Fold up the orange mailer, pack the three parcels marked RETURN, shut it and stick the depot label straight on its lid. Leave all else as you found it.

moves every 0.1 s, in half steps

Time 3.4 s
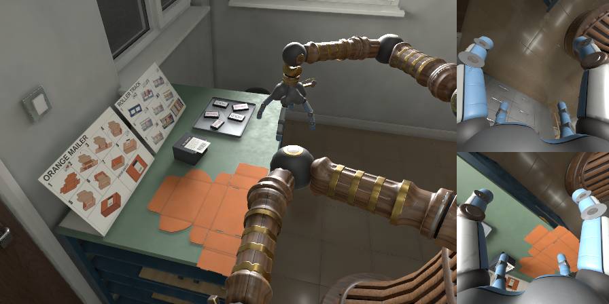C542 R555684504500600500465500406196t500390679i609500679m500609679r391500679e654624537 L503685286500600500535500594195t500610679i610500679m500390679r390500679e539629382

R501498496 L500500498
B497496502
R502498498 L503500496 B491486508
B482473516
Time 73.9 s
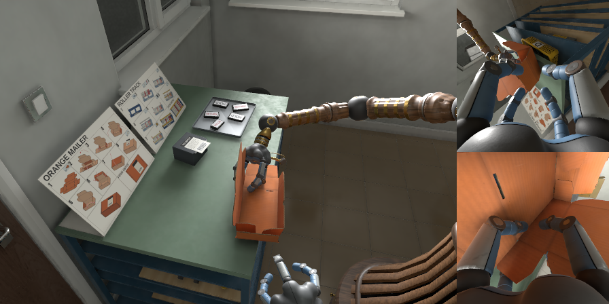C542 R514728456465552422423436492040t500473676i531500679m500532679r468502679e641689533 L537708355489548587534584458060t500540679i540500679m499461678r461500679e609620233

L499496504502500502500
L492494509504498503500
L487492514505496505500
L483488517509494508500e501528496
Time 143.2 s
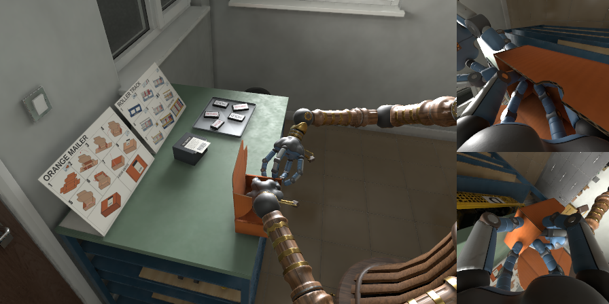C542 R545721459458547423466413466041t500461679i540500679m493521670r449502683e676703535 L531730450506565576555561443017t500515678i524494682m508478681r483500679e566684300

R500486502512508466500m506515507r510498496 Li504496501m498501499
R500486502512508466500m507516507r509499496 Lt500517507i503497501m495503499
R498486502514508468500m504513505e444424533 Li502498501m493504499
R498486502514508468500e440424528 Lt500518507i500499500m494504499
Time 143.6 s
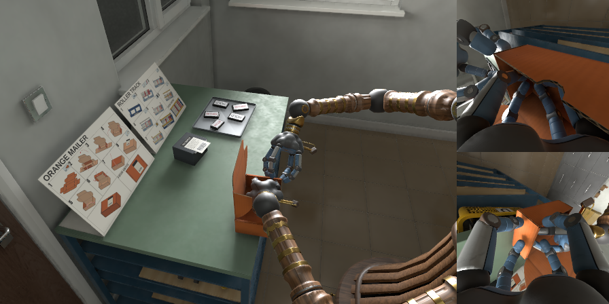C542 R545719460469566432440431461058t500461679i540500679m500538678r459500679e666687544 L531730450506565576555561443015t500515678i523494682m503481680r482500679e565683300

R500486502514508468500e438428520 Li499500500m496503499
R500488502514508468500e437432512 Lt500518507i498501499m498502499
R498490502514508466500 Lt500519507i497502498r498502500
R494490501517506470500 Li496504498r499501500
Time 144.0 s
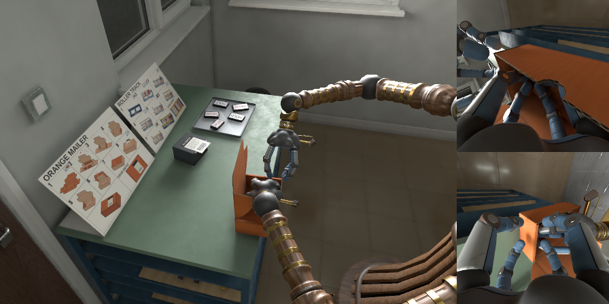C542 R545717461481577439424450459059t500461679i540500679m500540679r460500679e653671547 L531730450506565576555561443013t500516678i521495681m500483679r482501679e565683300

R488488500522504477500 Li496504498
R482486501529504485500 Li497503499
R477488502534502490500 Lt500519508
R475490502536500492500e423416477 Li499501500
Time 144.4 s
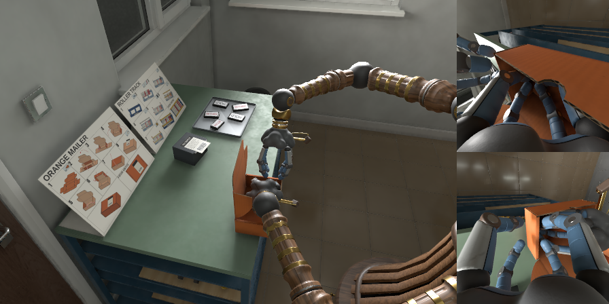C542 R541715463492591460417472452059t500461679i540500679m500540679r460500679e638656545 L531730450506565576555561443014t500516678i517499679m500483679r482501679e565683300

R473490502537500494500e422420469 Lr500500501
R482490501527500496500e447450475
R494496499 Lt500518508r501499500
R500498502
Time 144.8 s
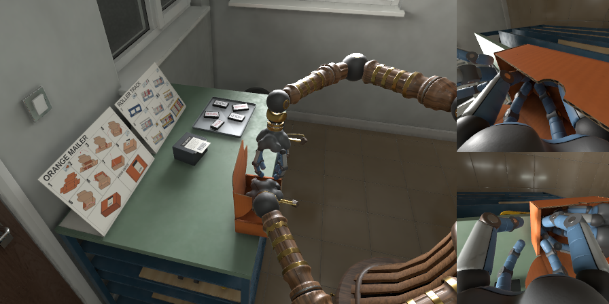C542 R538714463494597475416482449059t500461679i540500679m500540679r460500679e628644541 L531730450506565576555561444013t500516678i517500679m500483679r482501680e565683300

hold
Lt500518507
hold
R502500498
R504500501
Lt500518507
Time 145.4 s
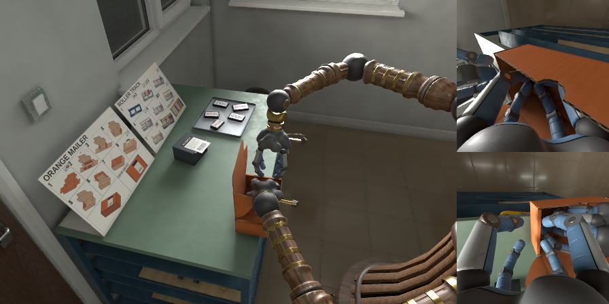C542 R538714464494597474416481449059t500461679i540500679m500540679r460500679e628645541 L531730450506565576555561443013t500516678i517500679m500483679r483500679e565683300

hold
hold
R501504506500496500500
R502512512
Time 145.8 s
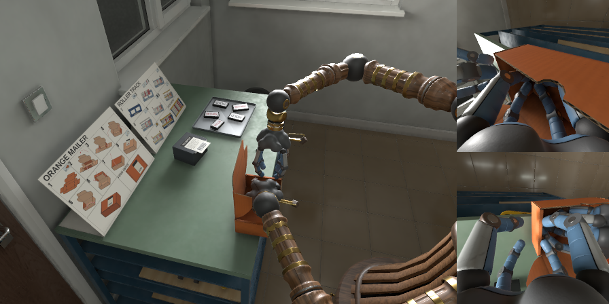C542 R538715465495596474417481447059t500461679i540500679m500540679r460500679e628645541 L531730450506565576555561443013t500516678i517500679m500483679r483500679e565683300

R502514511500498500500
R501514504
R502516502
R502522500i499500500
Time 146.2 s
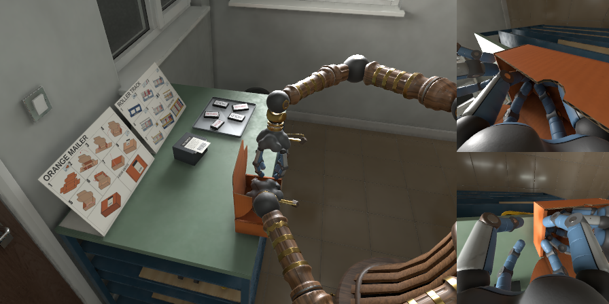C542 R538716466494596473418480447060t500461679i541501678m501540678r460500679e629647542 L531730450506565576555561444013t500516678i517500679m500483679r483500679e565683300

R500528500502500498500
R500532500i498499501
R502534500
Ri496499502m498500502
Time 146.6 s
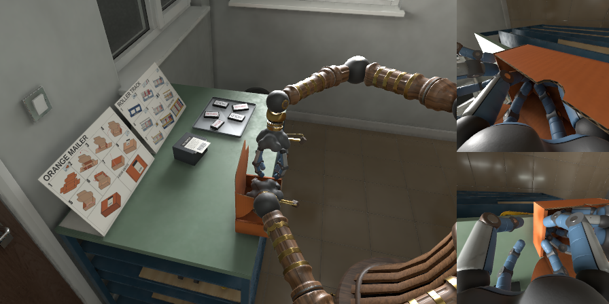C542 R538717466494596471418479447060t500461679i542501678m501540678r460500679e630648542 L531730450505565576555561444013t500516678i517500679m500483679r483500679e565683300

hold
R502532498m498499502
Ri495499502m498499502
Lt500518507
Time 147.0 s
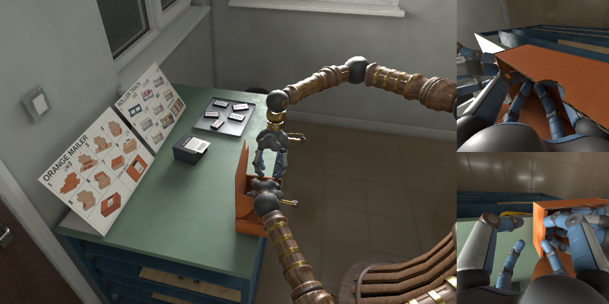C542 R538716466494595471418479447060t500461679i542501678m501540678r460500679e630649542 L531730450505565576555561444013t500516678i517500679m500483679r483500679e565683300

Rm498499502
Ri495498501m497499502 L505506505
L505502507
Ri494498501m497499502 L507502509
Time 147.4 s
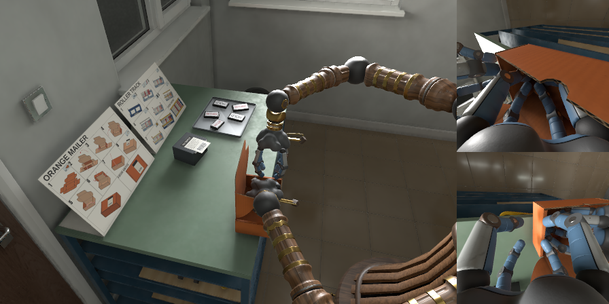C542 R538716466494595471418479447059t500461679i541500679m501539678r460500679e630649542 L531729451505565576555561443016t500518679i517500679m500483679r483500679e565683301

L506504511t500515506
L506506513t500513505
Ri494499501m497500502 L506508513t500512505
Lt500511505
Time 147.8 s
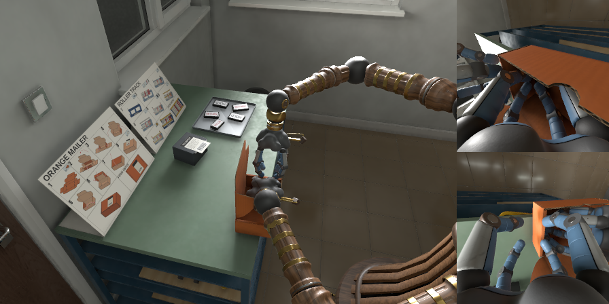C542 R538716466494595471418479447059t500461679i540500679m500539679r460500679e630649542 L531729452506565576555561443017t500520680i516500679m500483679r483500679e565683302

Rm498501502 Lt500510504
Lt500509504
hold
L503506505498500500500t500508504
L507496495489500502500t500507504e486472502
R502532500i494499500 L509486483481502507500t500510503i505500500m500497499r498500499
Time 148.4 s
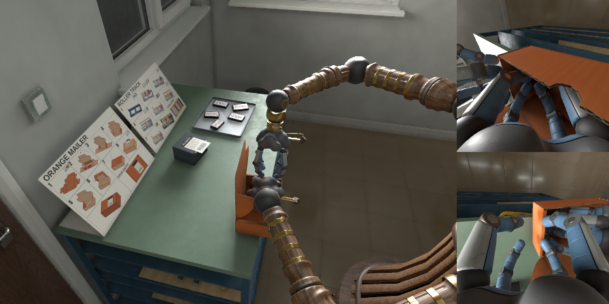C542 R538716466495595470418479447059t500461679i540500679m500539679r460500679e630649542 L532729452505567574555560441017t500520680i516500679m500483679r483500679e563681302

R502510500m498502502e487484494 L504486474470500507500t500515502i511500501m500491500r492500500
R504488503508500499500t500503500i492500500m499497501r503500500e492476499 L498490473464498506500t500516500i511500500m500489500r490500500
R506472513499500504500t500505500i493500499m499493500r505500500e514490511 L493492468463498504500t500513499
R509460528487500508500t500505500i497501499e539504523 L490494462462498500500
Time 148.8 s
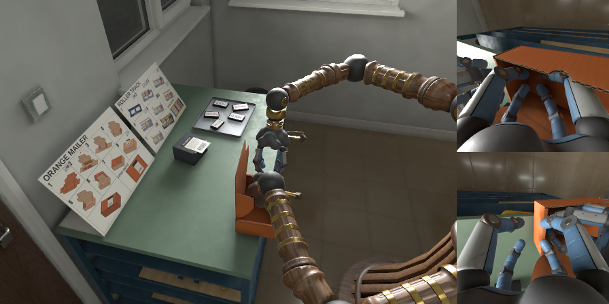C542 R538714468494595471418479447055t500463679i534500679m499537680r462500679e631646543 L531727446502583555553546429039t500533680i527500679m500474679r475500679e556665305

R515466543478498512500t500504500m501495499r505500500 L491494460462498500500t500505500
R516478551471498513500t500502499i496500499m501494498r504500499 L488496462462498500500t500500499
R513484555469498513500t500501500i501500500m500499499r503500500 L488500463462498500500t500492499e479440553
R507484554467498515500 L486502463462498500500t500491499e482444558
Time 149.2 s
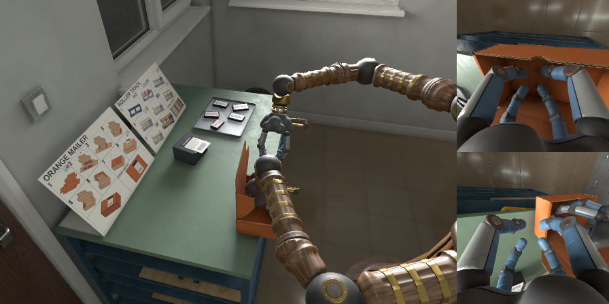C542 R541707478486587452421461452044t500467678i531500678m500531679r467500678e647655550 L528727436501596529555524420044t500536679i528500679m500472679r473500679e551651314

R498484548467500513500 L486500463462500500500t500492499e486452560
R487482542468500509500 L486502463462500498500e489460563
R463480536467498501500m500501500 L491510470472498499500e494478550
R442478531466498496500 L493518479482498501500e496492538
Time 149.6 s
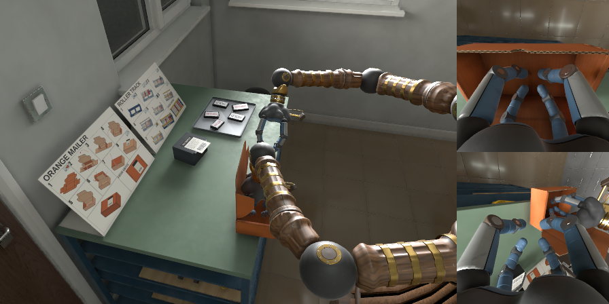C542 R537703488481571432425445464046t500467679i533500679m500532679r467500679e653666549 L525728428502600504556503417036t500528679i528500679m500472679r473500679e549642324

R430482521466498494500 L498524489490500500500
R422484517468500497500e412508455 L501520496
R415490508472500499500e406498446 L502518498
R411498497475500504500e399500436 L505522497r499499500
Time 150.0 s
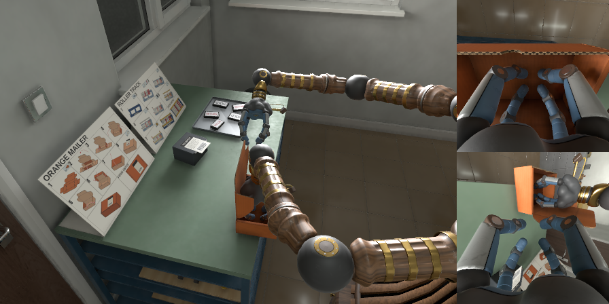C542 R522699492484555418423441476046t500467679i533500679m500533679r467500679e635668540 L525731427501600500556499417036t500528679i528500679m500473678r473501678e549642327

R420502472481502505500e411502440 L503524496r498499501
R435502451488502502500 Lt500500501r498499501
R459500432494502501500 Lt500499500i498500500m500501500r501499500
R478500423 Lt500496499i493500498m500506498r506499498
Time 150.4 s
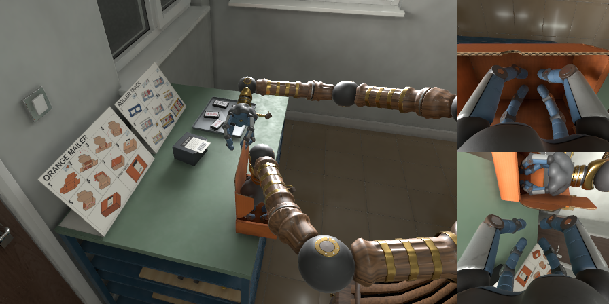C542 R505698483483542411425436484046t500467679i533500679m500533679r467500679e621669529 L525732427501600500555499417035t500528678i528500678m500473678r473501678e549642327

R491500448 Lt500493497i489500496m500510496r510499496
Li491500496
Lt500496499i496500498m500504498r504500498
L499518504t500499500i501500500m500500501
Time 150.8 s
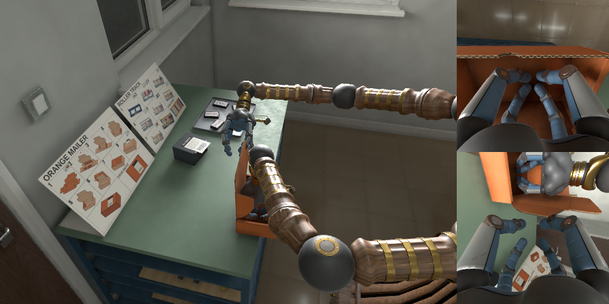C542 R504698476482542411425436484046t500467679i533500679m500533679r467500679e620671528 L525732426502600498556497417022t500523676i518500674m500482674r482500674e549642328

Lt500505503i510500504m500491504r490500504
L499522504t500506504
R503498496 L500528502t500506505i508500504m500489505r491500504
R517498493 Lt500506505i508500504m500489505r492500504
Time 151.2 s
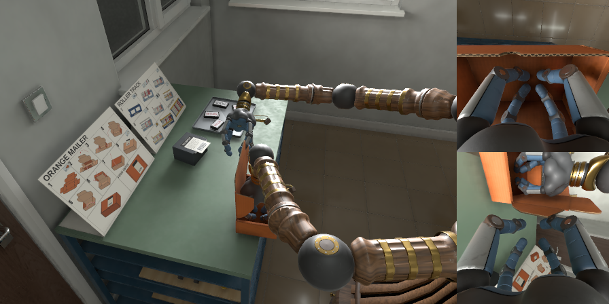C542 R504698476482542411425436484046t500467679i533500679m500533679r467500679e621671528 L525732426502600498556497417027t500525677i522500676m500479676r478500676e549642328

R532500489e529510519 Li508500504m500488505r491500504
R540502489 Li509500504m500488505r491500504
R541500487 Lt500508505i510500505m500487506r490500505
R536502480i501497501 Li510500505m500487506r490500505
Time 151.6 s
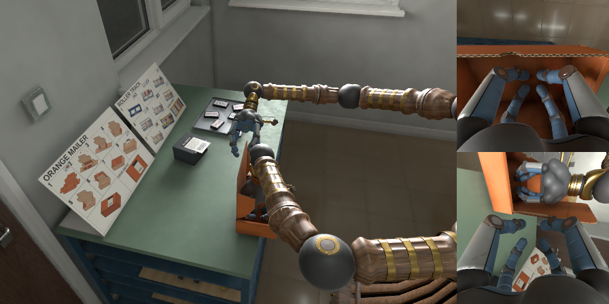C542 R512698474482542411425436485046t500467679i532503678m500533679r467500679e629674533 L525732426501600498556497417029t500525677i524500677m500477676r476500677e549642328

R529502470i501496501 Lt500509505i511500505m500486506r490500505
R518500465i502495501 Lt500509505i511500505m500486506r489500505
R507500461e500504498 L500534500t500510505i511499505m500485506
R496500461i505496502 Li512499505r489499505
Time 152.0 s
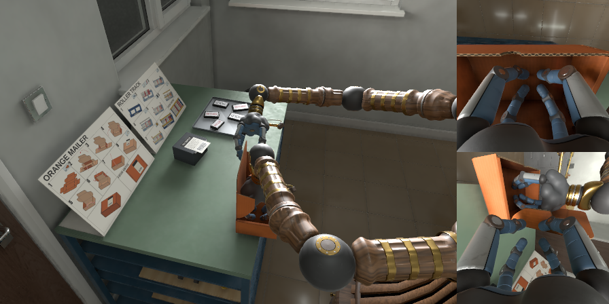C542 R517698467482542411425436485046t500467679i529500677m500533679r467500679e633677534 L525732426501600498556498417032t500526679i526501678m500474678r474501678e549642328

R492500462i506497503 Lt500510504m500485506r489499505
R493502460i508498504 Lr488498505
R493500458i508500504 Lt500510504i511498504m501486506
R495500459i507502503 Li511497504
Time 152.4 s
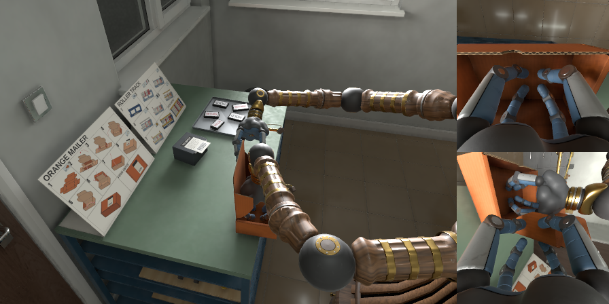C542 R516699461483542411425436484046t500467679i532496679m500533679r467500679e631678532 L525731427501600499555498417035t500527679i528502679m499473678r474502679e549642328

R494500464t500502500i499504501m500498500r502500500e491498494
R493500479t500508500i490504499m501500500r508500500 Lt500509503m501486505r489497504
Rt500512500i484503498r512500500 Li509497503
R496500497t500512500i484502498m501501500r512500500 Lr489496504
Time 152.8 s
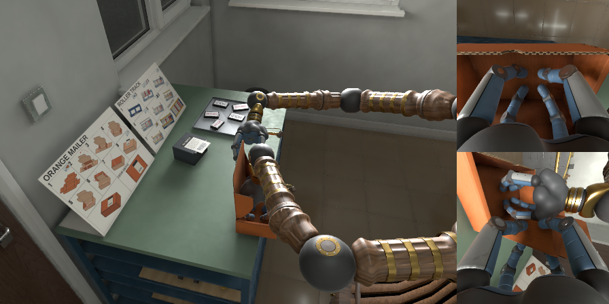C542 R515699455483542411425436484041t500472679i531498681m499532679r471500679e630678532 L525731427501600500556499417036t500528679i529501679m499472679r472501679e549642327

R496498499i491502498m500499500r502500499 Li508496503
R496498497t500501497i494502495m500493497r507500495 Lt500508503
R494498497t500504494i487502490m500484493r515500490 Li506497503m502487505r489495504
R494500499t500510491i480502486m500477488r524500485
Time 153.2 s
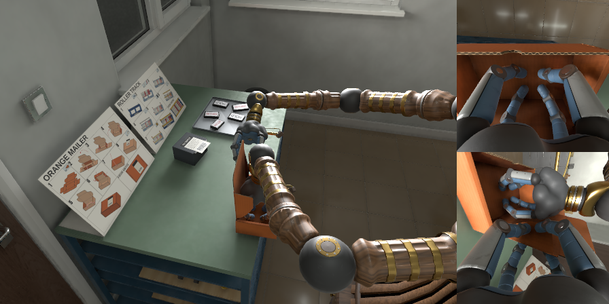C542 R514698455482542411425436484026t500481676i519499676m500527676r477500678e629678531 L525731427501600500556500417037t500528679i530499679m500472679r472501679e549642327

Rt500511493i481501488m500480489r523500486
Rm500487493r517499490 Li505498503
Rt500505498i487502493m500490496 Li504498503r490495504
hold
Rm501491495 Lt500507503i503498503
Ri487502492
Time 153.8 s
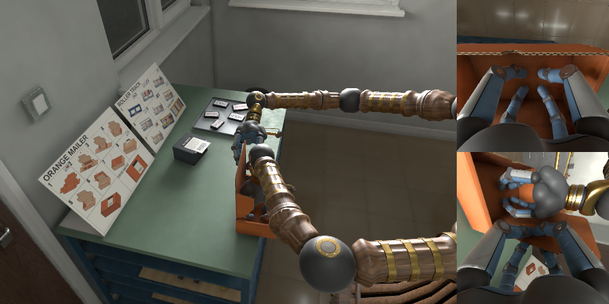C542 R513698455483542411425436484011t500487673i513498673m500517673r484501674e628678531 L525731427501600500556500417038t500529679i530499679m499472679r471500679e549642327

Rm501490494 Li502499503
L503534496t500506503r492496505
L503518496i502499503
R498500502 L501498496t500505502m503489505
R490500500500502500500t500506496 L489496496500502500500t500503501i502500501r493497503
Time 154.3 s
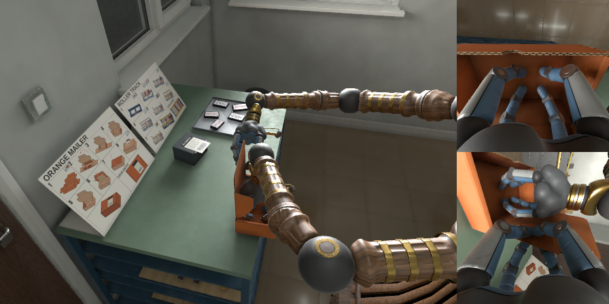C542 R512699455483542411425436485011t500487673i513498673m500517673r485501674e628678531 L524730426501600500555499417050t500534682i531498682m501465682r467497682e549642327

R482498497500504500500r514498491 L476498496500504500500t500497498i499501499m502494502r495500501
R477498494502504500500 L468500495500504498500t500495498i497502498m500498501r499501500
R475498492502506502500t500504498i490502494m502493496r512499493 L466502494500504498500t500495498i497502498m499501500r504503498
R475500492t500501500i494502497m502498499r507499496 L467502492500506500500i498501498m498502499r507503497e500500514
